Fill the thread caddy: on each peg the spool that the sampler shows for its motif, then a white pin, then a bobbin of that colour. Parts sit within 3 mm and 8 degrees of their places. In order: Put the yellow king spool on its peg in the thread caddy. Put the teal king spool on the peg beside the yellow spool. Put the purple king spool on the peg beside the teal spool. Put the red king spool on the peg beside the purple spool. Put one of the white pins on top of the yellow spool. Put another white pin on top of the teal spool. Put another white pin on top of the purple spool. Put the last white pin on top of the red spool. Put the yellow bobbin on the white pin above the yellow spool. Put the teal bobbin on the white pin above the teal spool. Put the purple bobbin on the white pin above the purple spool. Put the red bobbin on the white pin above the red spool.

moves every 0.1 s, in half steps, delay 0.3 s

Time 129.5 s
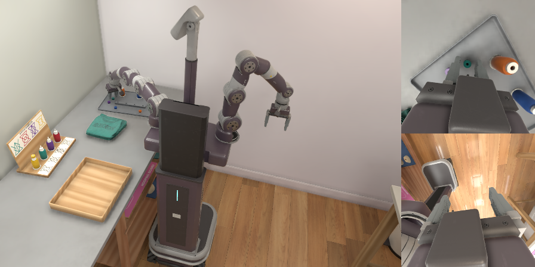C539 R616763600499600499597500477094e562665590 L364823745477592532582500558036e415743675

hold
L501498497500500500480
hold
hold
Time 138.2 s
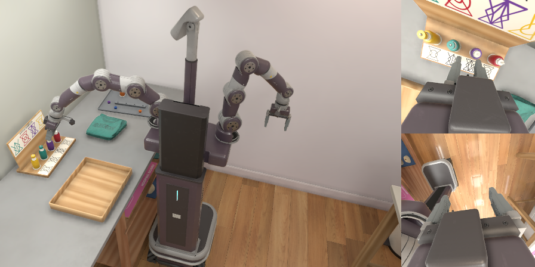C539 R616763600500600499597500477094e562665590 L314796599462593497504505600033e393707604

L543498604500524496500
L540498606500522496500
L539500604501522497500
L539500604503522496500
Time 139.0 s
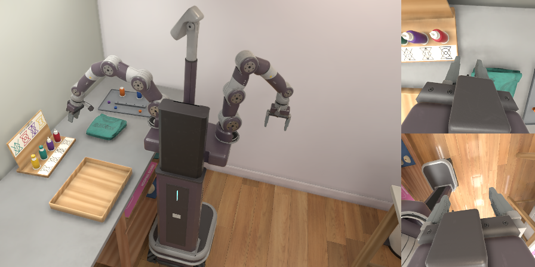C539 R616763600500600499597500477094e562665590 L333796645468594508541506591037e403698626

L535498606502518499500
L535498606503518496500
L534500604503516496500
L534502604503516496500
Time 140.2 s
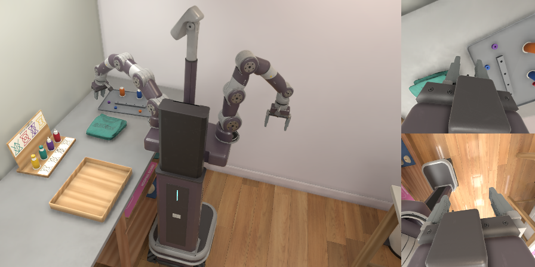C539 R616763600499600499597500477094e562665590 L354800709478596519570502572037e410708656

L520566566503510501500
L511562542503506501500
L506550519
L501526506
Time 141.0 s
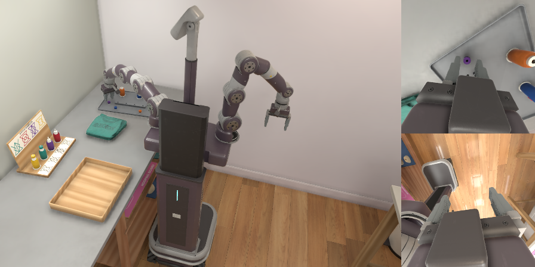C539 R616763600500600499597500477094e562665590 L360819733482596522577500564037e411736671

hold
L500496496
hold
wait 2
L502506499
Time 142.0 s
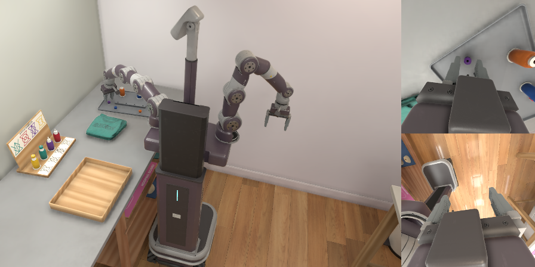C539 R616763600499600499597500477094e562665590 L360820732482596522577500564037e411736671

L502514499
L502510499
hold
L501500497
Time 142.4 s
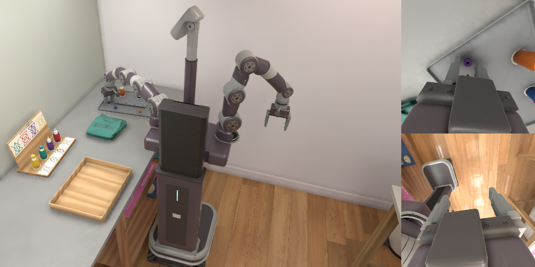C539 R616763600500600499597500477094e562665590 L360824732482596522577500564037e411740671

L501498497500500500479
hold
hold
hold
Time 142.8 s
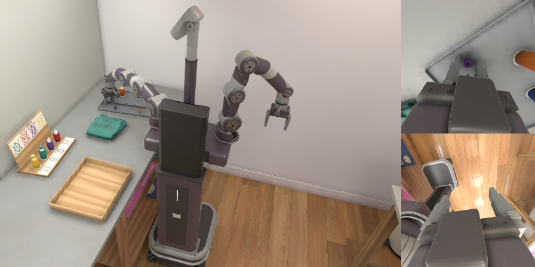C539 R616763600500600499597500477094e562665590 L360826732482596522577500564036e411741671

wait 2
L501472497500500500504
L501444493
L496420475500498500500
L492410452500494500500
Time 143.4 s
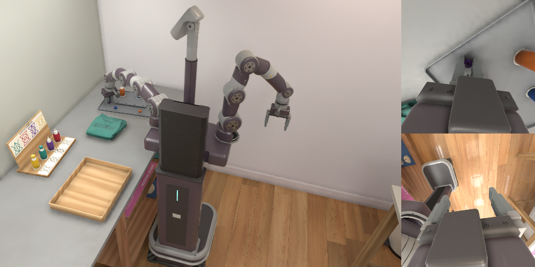C539 R616763600500600499597500477094e562665590 L360826732482596522577500564019e411742671

L487414430499490498500
L482430412497490499500
L478448401497488499500
L476458394498486501500
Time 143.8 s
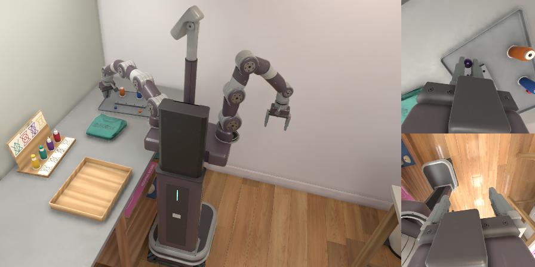C539 R616763600500600499597500477094e562665590 L358807723481596522575500567019e411720665

L475468391498484501500
L474476389497484499500
L471484388496484500500
L469490389496482500500
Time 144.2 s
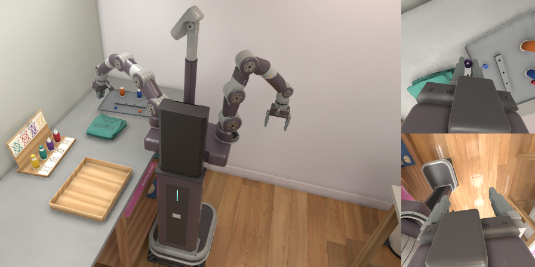C539 R616763600500600499597500477094e562665590 L354799705478596520569501572019e410708656

L469494389496482502500
L468496387498482501500
L466498388498480501500
L465498389496480500500
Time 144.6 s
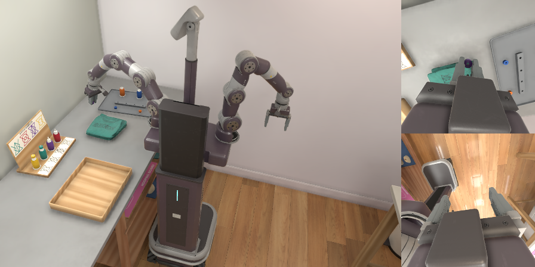C539 R616763600500600499597500477094e562665590 L346796678476596515558502581019e408699642

L463498390496480500500
L461498391498480501500
L459500392498478501500
L457500391498476501500
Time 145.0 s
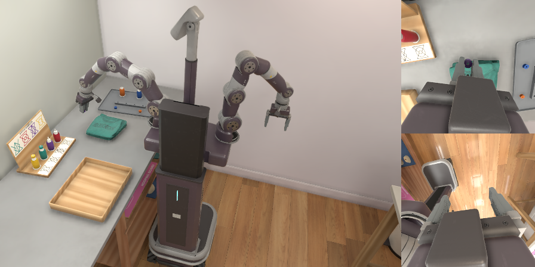C539 R616763600500600499597500477094e562665590 L339795655474596510546503589019e405697631

L453498393498476501500
L448498396498474501500
L445500400500472500500
L440500403500470500500
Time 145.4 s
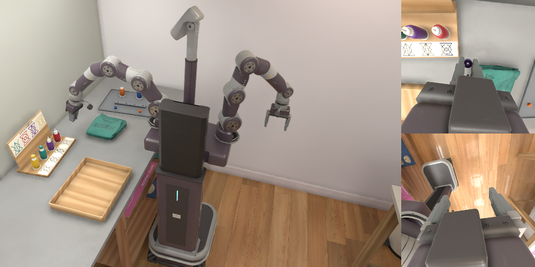C539 R616763600499600499597500477094e562665590 L329795632472596506531503595019e400699620

L434500408501468502500
L432502417504468503500
L441504439504474503500
L458506461501480502500
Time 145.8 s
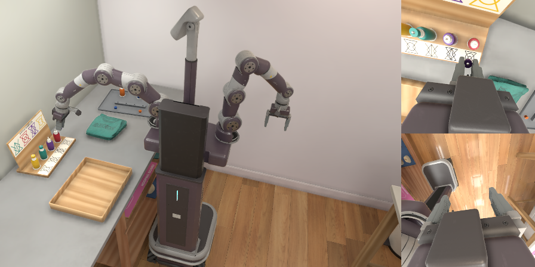C539 R616763600499600499597500477094e562665590 L317796612473596501510502599019e393707611

L479504482501488502500
hold
hold
hold
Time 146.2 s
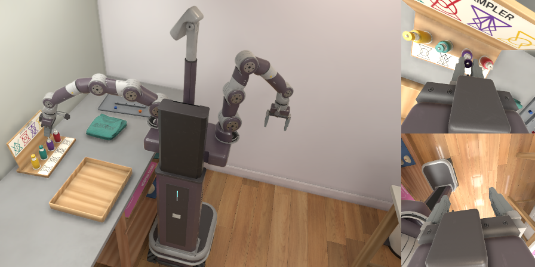C539 R616763600500600500597500477094e562665590 L307797602472596499495500600019e388715607

hold
hold
hold
hold
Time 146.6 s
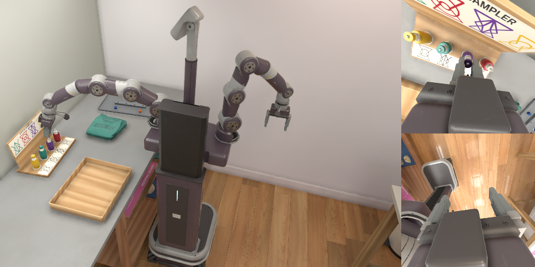C539 R616763600500600499597500477094e562665590 L307797602472596499495500600019e387716606

L502496504
hold
hold
hold
L504506503
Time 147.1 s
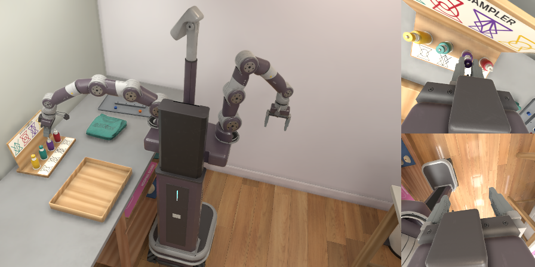C539 R616763600500600499597500477094e562665590 L307797603472596499495500600019e387717606

L505512502
L504514500
L503510501
L501512502
L501512502
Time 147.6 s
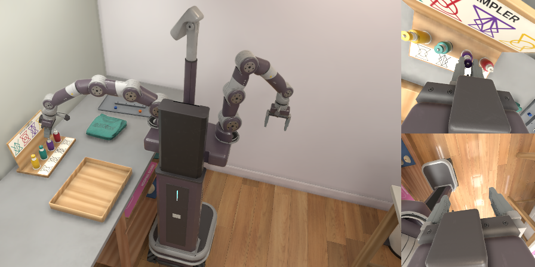C539 R616763600500600499597500477094e562665590 L307799603472596499495500600019e387717607

L503512501
L503512501
L503508501
L503504501
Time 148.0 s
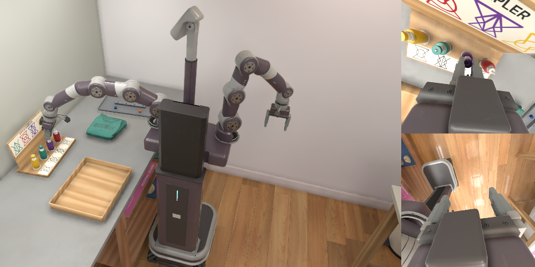C539 R616763600500600499597500477094e562665590 L307802603472596499495500600019e387719607

hold
hold
L503498501500500500513
hold
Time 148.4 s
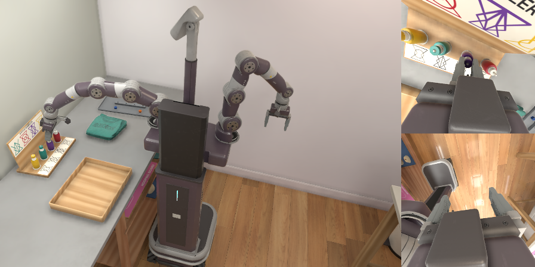C539 R616763600500600499597500477094e562665590 L307804603472596499495500600019e386720607

hold
hold
hold
hold
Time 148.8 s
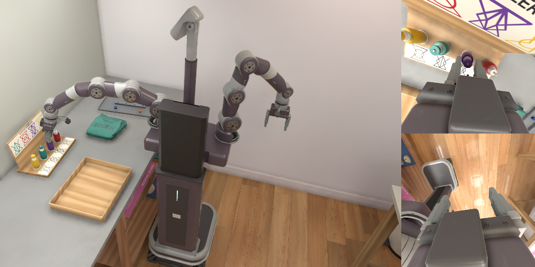C539 R616763600500600499597500477094e562665590 L307804603472596499495500600032e386720607

L507476508498502501500
L518458520498506501500
L541460546498514501500
L563474573499522498500
L571484589498526496500
L571492593498526496504
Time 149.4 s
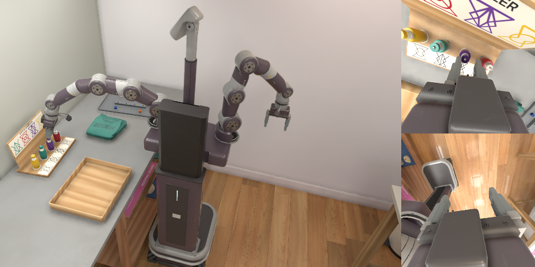C539 R616763600500600500597500477094e562665590 L310799606471596499498500600032e388716608

L571496593499526498500
L570498594499526498500
L570498594499524498500
L570500594501524497500
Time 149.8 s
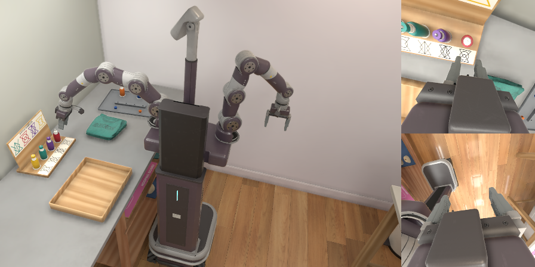C539 R616763600500600499597500477094e562665590 L326796627472596503519502598036e398701618

L568500595501524497500
L568500595501524497500
L568498595501524497500
L569498597501524497500
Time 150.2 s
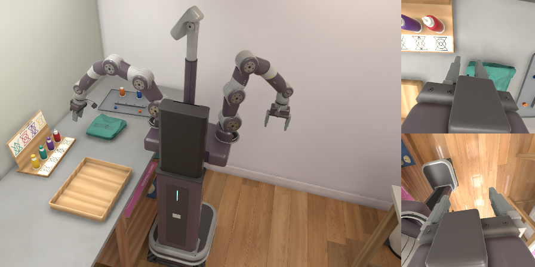C539 R616763600500600499597500477094e562665590 L338796644473596507534502594036e404697625

L571500596503522496500
L570500594503522496500
L571500593501522497500
L571500593501522497500
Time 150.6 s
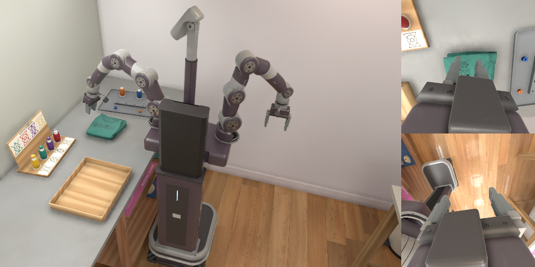C539 R616763600500600499597500477094e562665590 L355796667477597512551502586036e412693637

L571498593503522496500
L573498592503522496500
L574500589501522497500
L576500589501524497500
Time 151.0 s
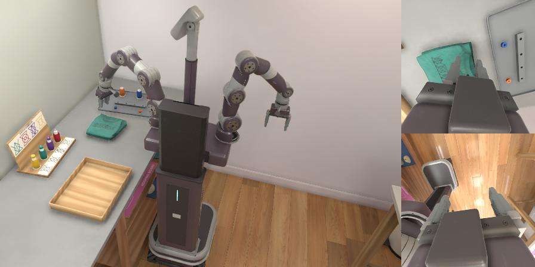C539 R616763600500600499597500477094e562665590 L368797684480597515562501578036e417693644

L576500589501524497500
L576498589501522497500
L576500589501524497500
L576500589501524497500
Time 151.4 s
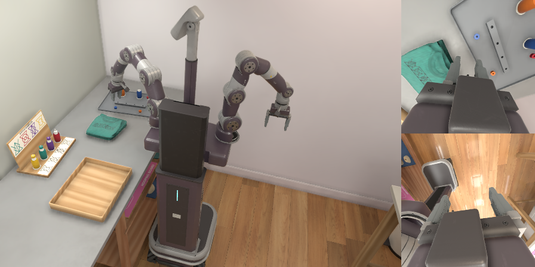C539 R616763600500600499597500477094e562665590 L385797706484597518576500565036e426694655

L576500589501524497500
L576500589501524497500
L576506589499526498500
L573514588500526500500
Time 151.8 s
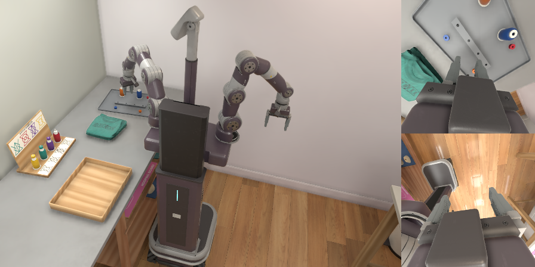C539 R616763600499600499597500477094e562665590 L400797722488597520585499553036e431697662

L569528585500524500500
L564544579500522500500
L553566567500520500500
L538580552502516499500
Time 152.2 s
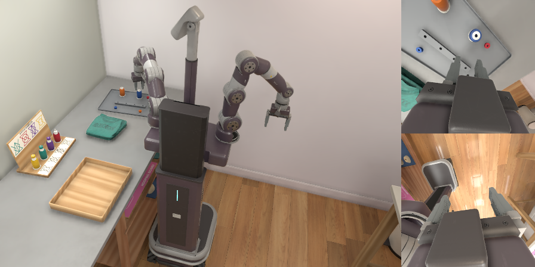C539 R616763600499600499597500477094e562665590 L415799741492598520593500537036e438705672

L521574530503510501500
L508556511
L504530503
hold
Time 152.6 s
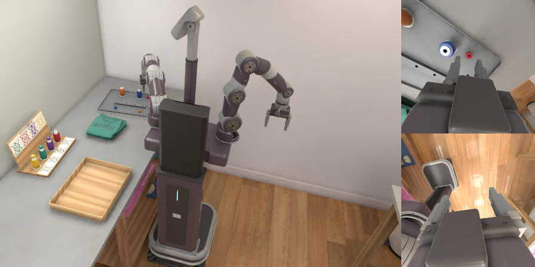C539 R616763600499600499597500477094e562665590 L425815754495598520597500524036e443725684

hold
hold
hold
hold
L498500496
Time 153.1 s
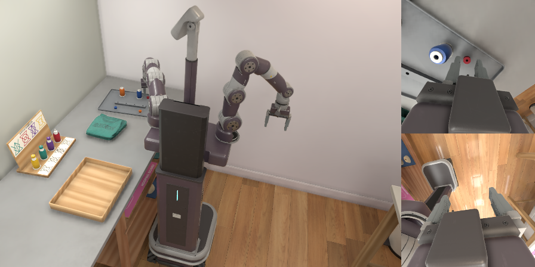C539 R616763600499600499597500477094e562665590 L426819755495598521597500524036e443728685

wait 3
L501504497
L501512497
L499520498
L499520498
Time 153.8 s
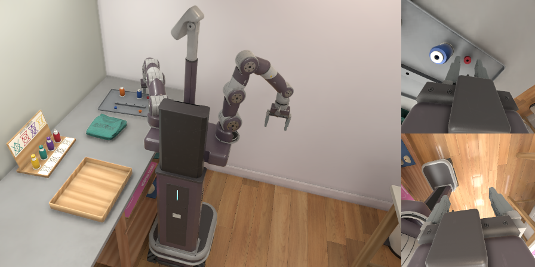C539 R616763600499600499597500477094e562665590 L426819755495598521597500524036e443728685

L501518497
L501514497
L501510497
L499504498
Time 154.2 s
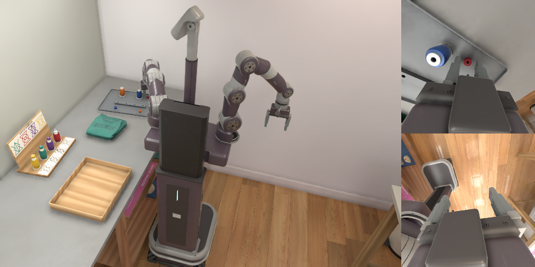C539 R616763600499600499597500477094e562665590 L426824755495598521597500524036e443732685

hold
hold
L501498497500500500480
hold
